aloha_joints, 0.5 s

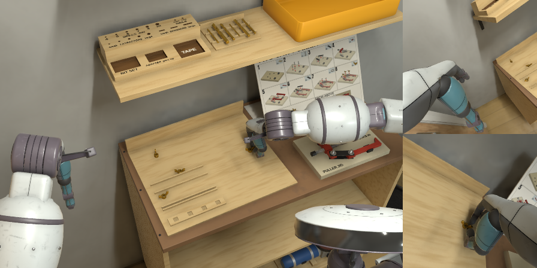R joints 134 45 -99 114 57 -78 83, 773 -130 13, 0 0 -100, 99 -16 0, 5, tips 24 40 134, 26 76 135, 9 54 93. L joints 145 80 -71 106 87 -92 26, 643 495 317, 0 0 -100, -100 0 0, 119, tips 22 14 152, 30 -130 154, 6 -130 154. Torso joints 282. Base. Camera -136 444 1195, 64 -26 -72, -40 -92 -2
[2.528, 1.390, -1.232, 1.850, 1.525, -1.614, 0.451, 1.00, 0.022, 0.014, 0.152, 0.030, -0.130, 0.154, 0.006, -0.130, 0.154, 2.343, 0.788, -1.731, 1.986, 0.998, -1.368, 1.447, 0.04, 0.024, 0.040, 0.134, 0.026, 0.076, 0.135, 0.009, 0.054, 0.093, 0.282, 0.000, 0.000, 0.000]

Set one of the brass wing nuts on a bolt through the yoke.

[2.528, 1.389, -1.232, 1.849, 1.525, -1.613, 0.451, 1.00, 0.022, 0.014, 0.152, 0.030, -0.130, 0.154, 0.006, -0.130, 0.154, 2.342, 0.789, -1.731, 1.987, 0.996, -1.367, 1.447, 0.00, 0.024, 0.045, 0.134, 0.027, 0.070, 0.135, 0.009, 0.054, 0.093, 0.282, 0.000, 0.000, 0.000]
